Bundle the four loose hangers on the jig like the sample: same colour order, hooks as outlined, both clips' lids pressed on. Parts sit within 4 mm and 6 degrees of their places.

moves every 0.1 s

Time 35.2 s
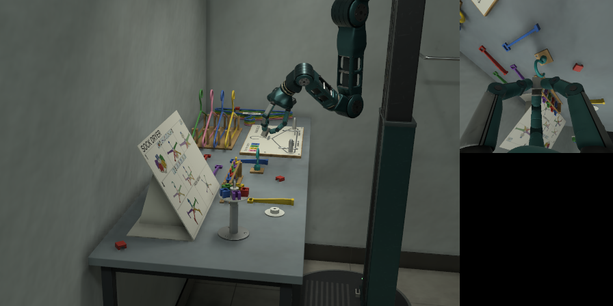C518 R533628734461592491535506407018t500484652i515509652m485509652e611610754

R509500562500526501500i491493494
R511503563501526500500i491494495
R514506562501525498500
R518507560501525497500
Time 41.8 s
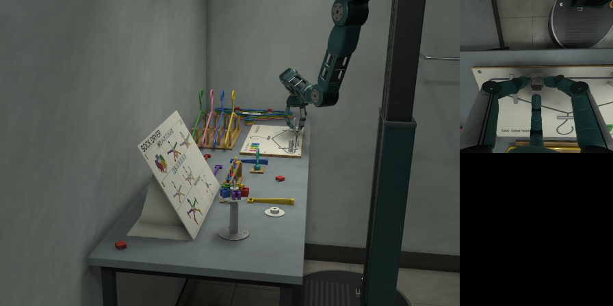C518 R575654849505600501435504424032t500475652i521512652m479512653e590605776

R500476499505500502500
R500475498510500503500
R501476498515500504500
R501477498517500504500
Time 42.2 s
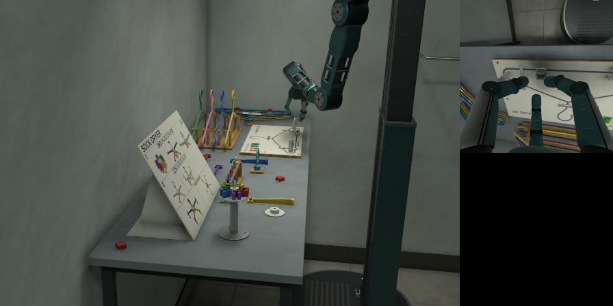C518 R575643849499598519435514425032t500475652i521512652m479512653e593607770

R500479498516500504500
R500485498511500504500
R500492499507500502500
R500496501
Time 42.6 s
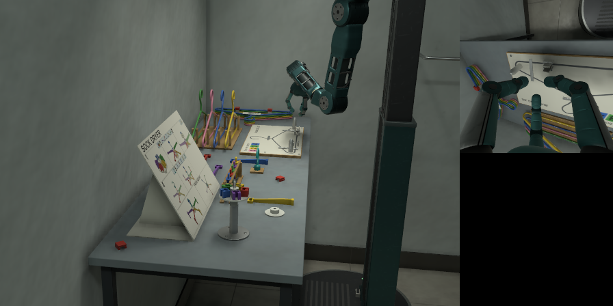C518 R575638848496594534434522428032t500475652i521512652m479512653e596609762

R500499500501500500500
R500500500
hold
B499500500
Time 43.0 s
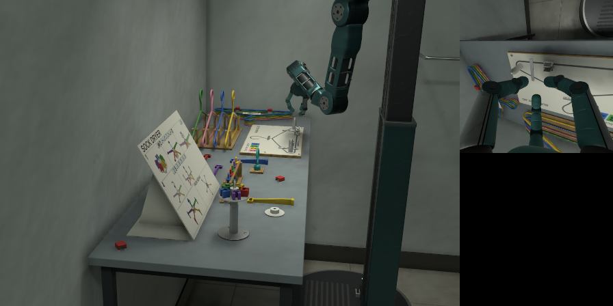C518 R575638848495594534434523428032t500475652i521512652m479512653e597609762

B493500500
B481500500
B468500500
B456500500
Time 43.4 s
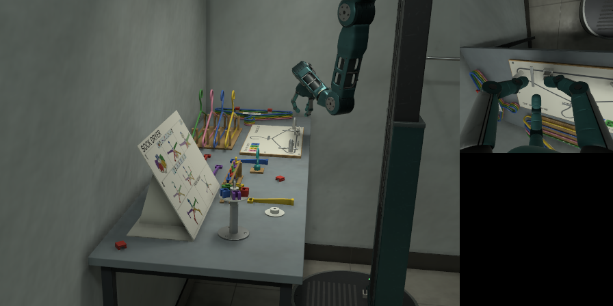C518 R581638847496594534434523428032t500475652i521512652m479512653e604609760

B447500501
B441500501
B439500500
B439500500
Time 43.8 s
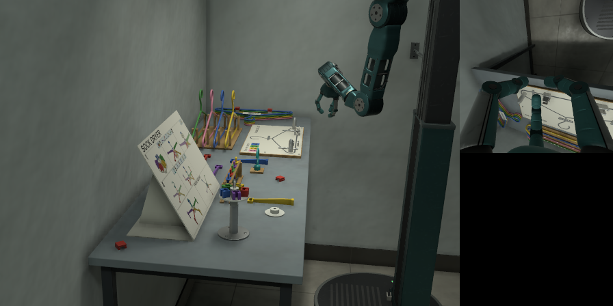C518 R610638842495594534434523428032t500475652i521512652m479512653e628609756

B442500501
B449500501
B458500500
B469500500
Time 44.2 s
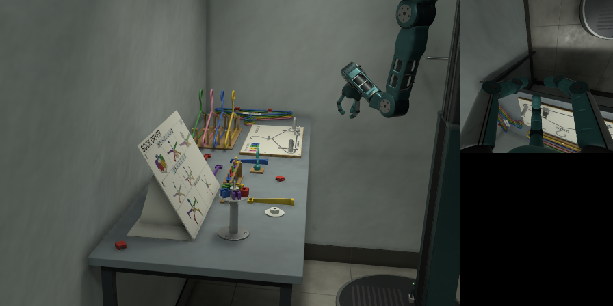C518 R632637838495594534434522428032t500475652i521512652m479512653e651609752

B482500500
hold
hold
hold
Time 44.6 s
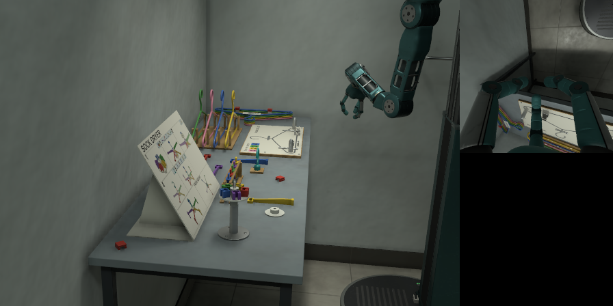C518 R633638838495594534434523428032t500475652i521512652m479512653e655609751

hold
hold
hold
R500501500
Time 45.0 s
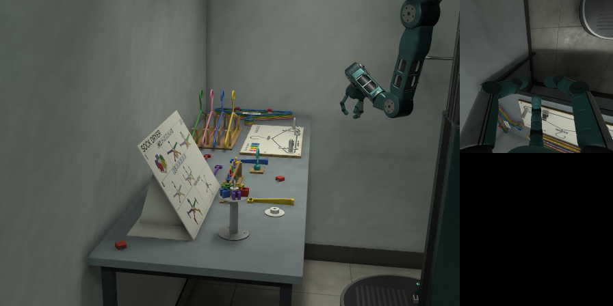C518 R634638838495594534434523428032t500475652i521512652m479512653e655609751

R499504500e500504500
R499508500e500508500
R500511500e500512500
R501513500e500514500
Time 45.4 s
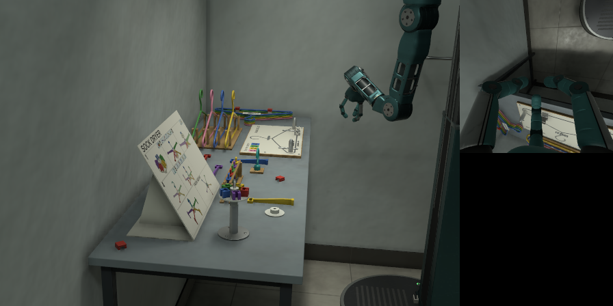C518 R633642838495594534434523428032t500475652i521512652m479512653e655612751

R501516500e500517500
R500519500e500519500
R499523500e500520499
R499525500e501520499
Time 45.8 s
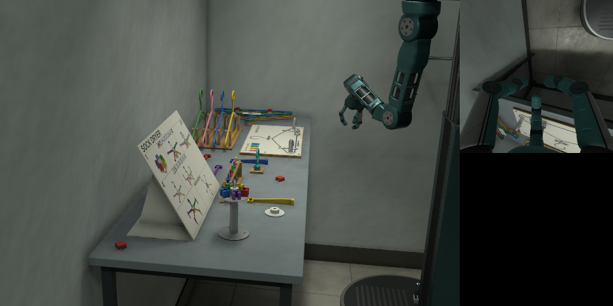C518 R634649838495594534434523428032t500475652i521512652m479512653e655620751

R500523500e501520499
R500520500e500520500
R500520500e500520500
R500520500e500520500
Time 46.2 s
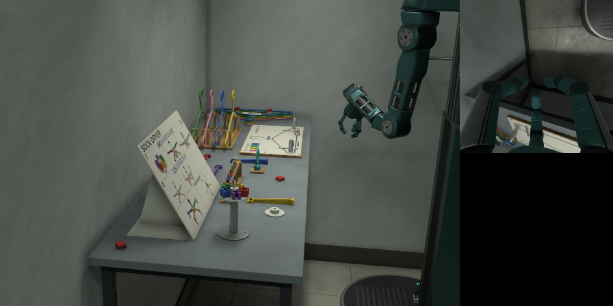C518 R634659838495594534434523428032t500475652i521512652m479512653e655629751

R500520500e500520500
R500519500e500520500
R500519500e500520500
R500519500e500520500
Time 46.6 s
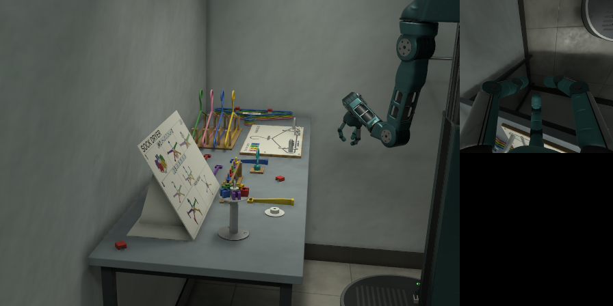C518 R634669838495594534434523428032t500475652i521512652m479512653e655638751

R500520500e500520500
R500520500e500520500
R500519500e500520500
R500519500e500520500
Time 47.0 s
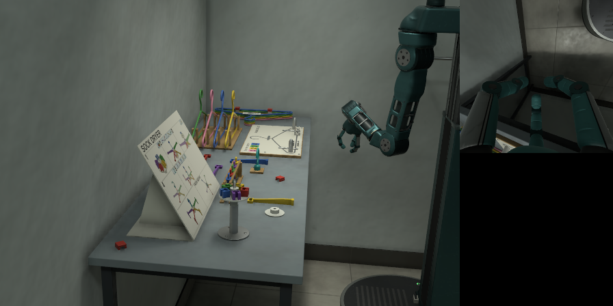C518 R634678838495594534434523428032t500475652i521512652m479512653e655647751

R500520500e500520500
R500521500e500520500
R500520500e500520500
R500519500e500520500
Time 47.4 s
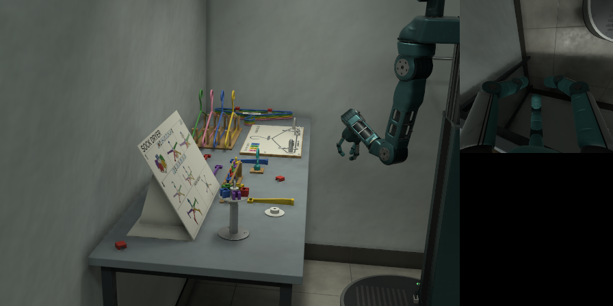C518 R634687838495594534434523428032t500475652i521512652m479512653e655655751

R500519500e500520500
R500519500e500520500
R500520500e500520500
R500519500e500520500
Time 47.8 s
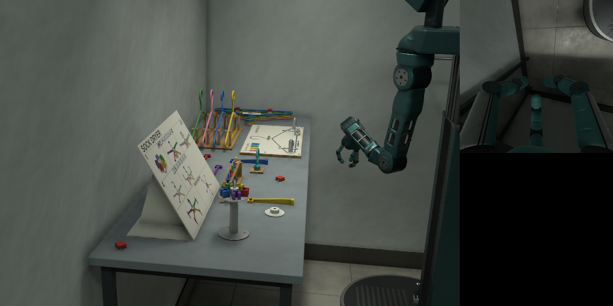C518 R634694838495594534434523428032t500475652i521512652m479512653e655664751

R500521500e500520500
R500520500e500520500
R500519499e500520500
R500520500e500520500
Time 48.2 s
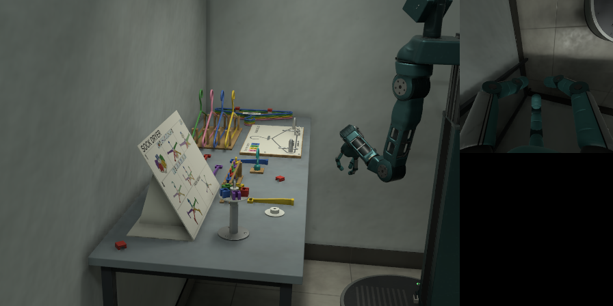C518 R634704838495594534434523428032t500475652i521512652m479512653e655673751

R500520500e500520500
R500520500e500520500
R500520500e500520500
R500520500e500520500
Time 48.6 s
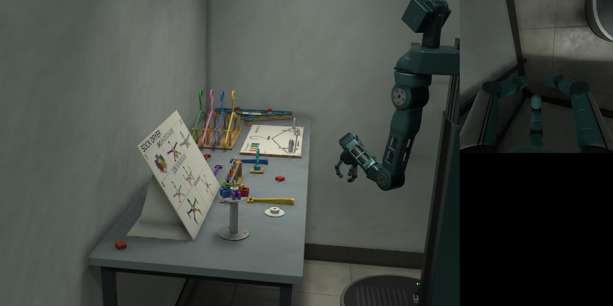C518 R634713838495594534434523428032t500475652i521512652m479512653e655682751

R500519500e500520500
R500520500e500520500
R500521500e500520500
R500520500e500520500
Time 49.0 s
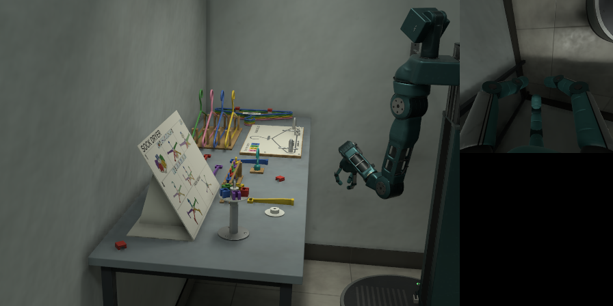C518 R634722838495594534434523428032t500475652i521512652m479512653e655691751

R500519500e500520500
R500518500e500520500
R500519500e500520500
R500519500e500520500
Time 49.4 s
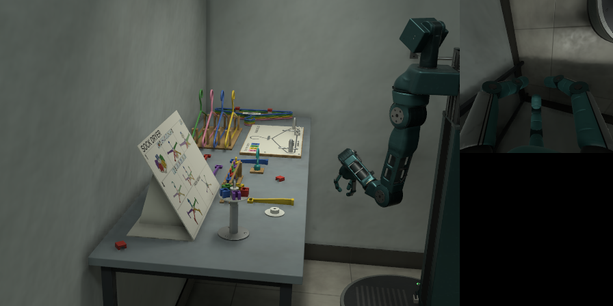C518 R634730838495594534434523428032t500475652i521512652m479512653e655699751

R500517500e500520501
R500513500e499519502
R500510500e499514501
R500507500e500507500
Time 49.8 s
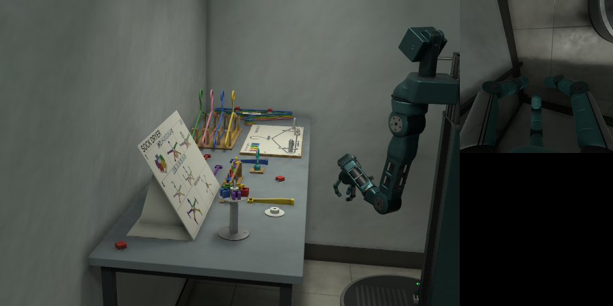C518 R634736838495594534434523428032t500475652i521512652m479512653e655707751

Re500502500
hold
hold
R500504498500503503500t500504500i497499500m504498500
R500508497500506506500t500505500i497498500m505497500
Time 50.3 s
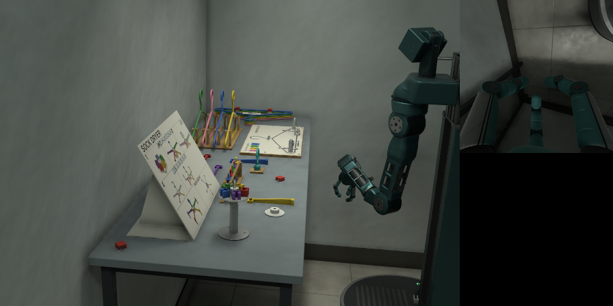C518 R633737838494594534433521429031t500476652i521512652m479512653e655708751

R500514495499511511500t500505500
R500520492498517516500t500505500i496498500m505497500
R502526489498524521500t500505500m505497500
R505531486498531525500t500505500i496498500m505497500
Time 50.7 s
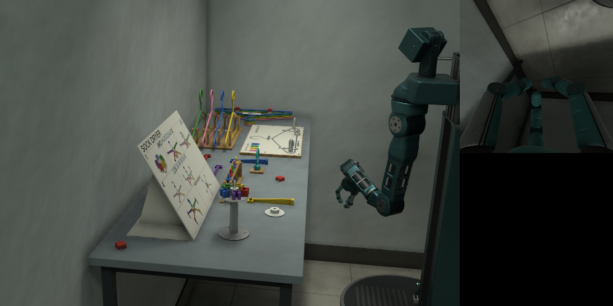C518 R633743835484592535417506444021t500482652i517510652m484509653e658708748

R510534484497538527500t500505500i496498500m505497499
R515535482497544527500t500505500i496498500m505497499
R522535479497548524500t500505500i496498500m505497500
R527534476496550520500t500505500i496498500
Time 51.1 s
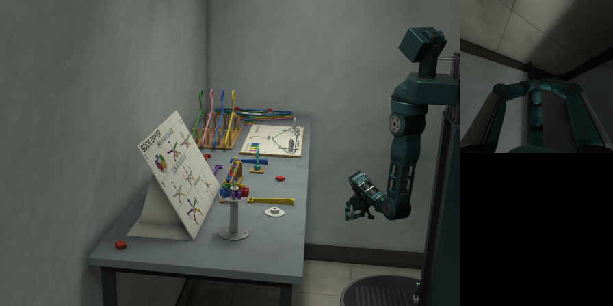C518 R640760827473584548407465510008t500489652i513507652m491505652e662709739

R532533471495551516500t500505500i496498500m504498500
R535532466494551512500t500505500i496498500m504497500
R535530461494550508500t500504500i496498500
R534527458494547505500i496498500
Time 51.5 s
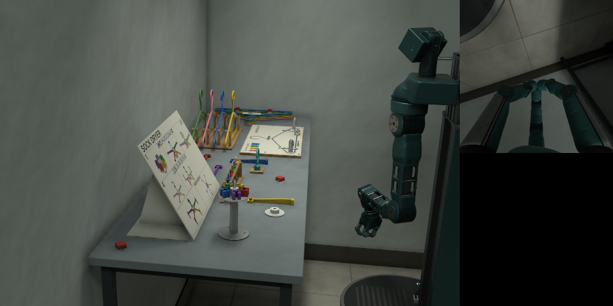C518 R655774812497585553448453572001t500492654i509505653m493504654e664708731

R532524454493544502500i495497500
R530522451492542500500t500505498i496498498m506496497
R526519449492540497500t500506497i495497497m507496496
R523515446491538496500i496498497
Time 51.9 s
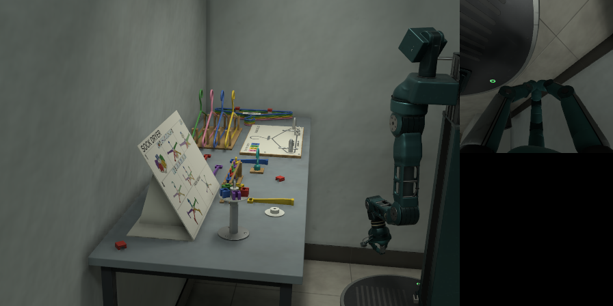C518 R669784790527590536503462593000t500493654i508504653m493504654e665707723

R518511446490535495500
R514508449491532494500t500506497i495497497m507496496
R511506456492526494500
R510506463493520494500
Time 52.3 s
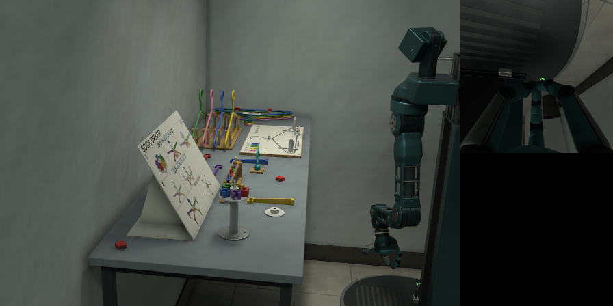C518 R676788767544589506543472586000t500493654i507504653m493504654e664706718

R512511469494515494500t500505497
R515518474496511494500
R517522480497507494500m506496496
R518523485498503494500
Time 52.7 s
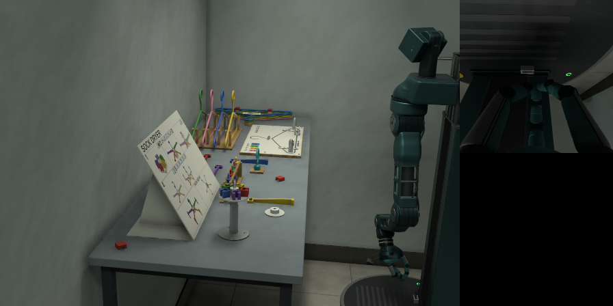C518 R681793756552585493555473579000t500493653i507504653m494504654e662706718

R515519490499501495500
R510513494t500505497
R505506498500500499500
hold
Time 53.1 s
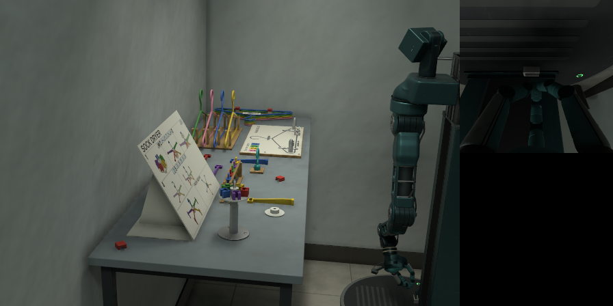C518 R687801752556582490555471578000t500493653i507504653m493504653e660707720

R500500500t500504497m505497496
Rm505497497
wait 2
R502502499499500497500
R505505497499500494500
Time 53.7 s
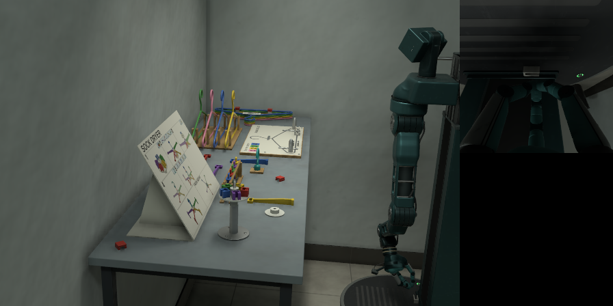C518 R688801751558581490555471578000t500492652i507504653m493504653e661707721

R509509494498500491500
R512511492498500489500
R511512494499500490500t500504498
R508512495499500494500
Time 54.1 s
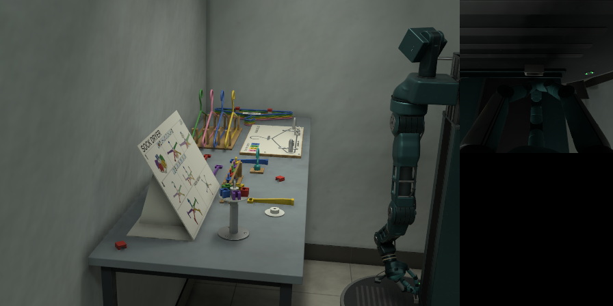C518 R692805749569571488550465579000t500492652i507504653m493504653e662708727

R505510498
R502508499
R501507500500500500500
R500506500m505497497
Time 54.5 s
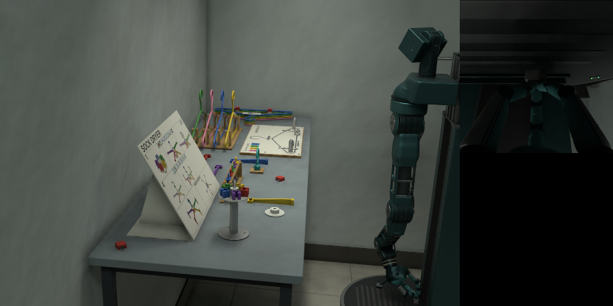C518 R694809748571570487549464579000t500492652i507504653m493504653e662708731

R497503501
R493502501t500506498i494497497m507496496
R492502501t500509496i490494494m512493493
R491502500t500510495i489494493m513492492
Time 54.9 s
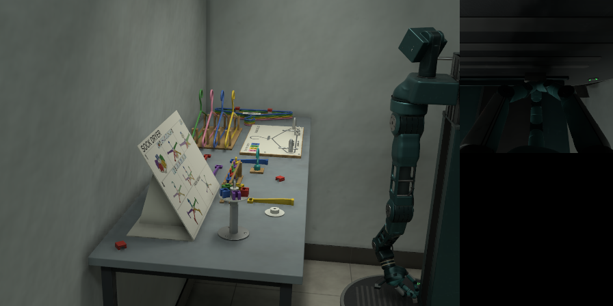C518 R692810748571569487549464579000t500493652i507504652m493504653e662709733

R488502500t500510495
R485502500
R483501498t500510495
R482501497m514492492
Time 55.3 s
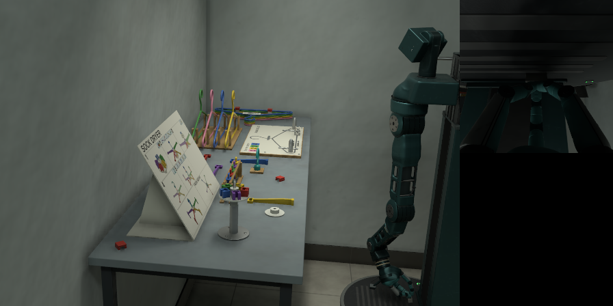C518 R687810748571569487549464580000t500494652i506504652m494504653e663709734

R482502497t500511495
R481502497
R481501496
R482500496t500512495m515491492
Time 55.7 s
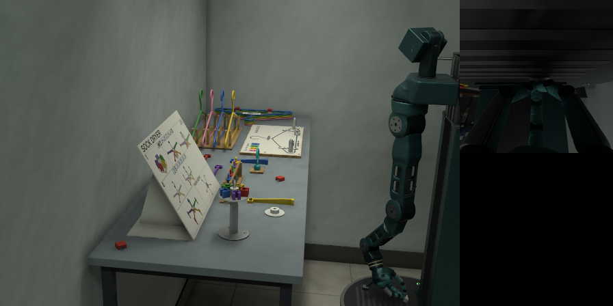C518 R679810747571569488549464579000t500494653i507504652m494504653e664709736

R482500497t500511495m514492492
R482500497
R482500497t500511494m514492491
R483500497
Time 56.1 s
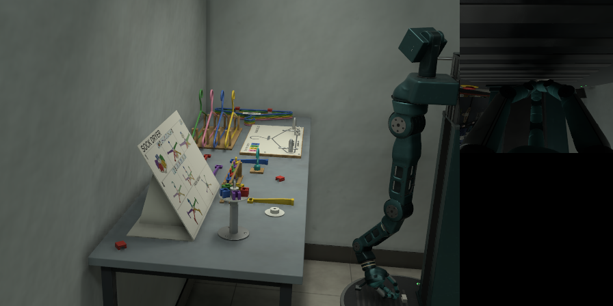C518 R671810745571569488549464580000t500494653i507504652m494504654e663709739

R485500497
R487500498
R492495499t500503496i495497496m507496494
R498488500t500491498i506504499m494503497
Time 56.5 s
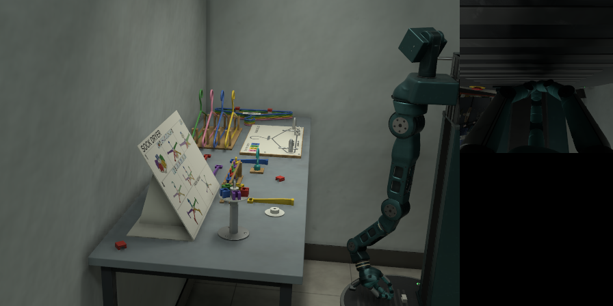C518 R665809744571569488549464580000t500493653i507504652m494504654e661709740

R501483499498499502500t500483499i514508500m485508499
R501482500496496504500t500483500i514508501m485509500
R501486501493492507500
R501491502490488511500m495503501
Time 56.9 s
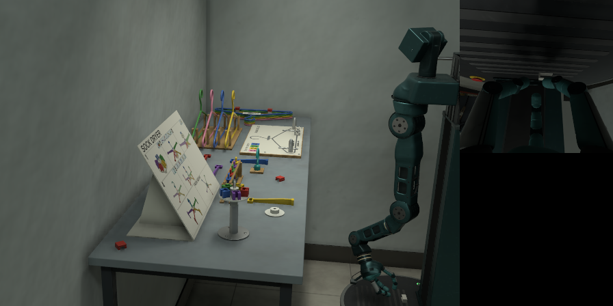C518 R665802744567573488546472584030t500476652i520511652m480511652e668708733

R502494502486482515500t500499500
R503494502483476519500
R502494503483472522500t500501501i499500500m501500500
R502494503485470523500
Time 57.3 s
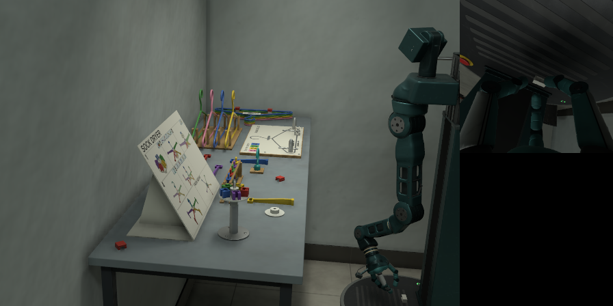C518 R665800746548587488518503598033t500475652i521512652m479512653e670708728

R502495503487469522500t500501500
R502495502488468522500
R502496503489468521500
R502497503489468520500
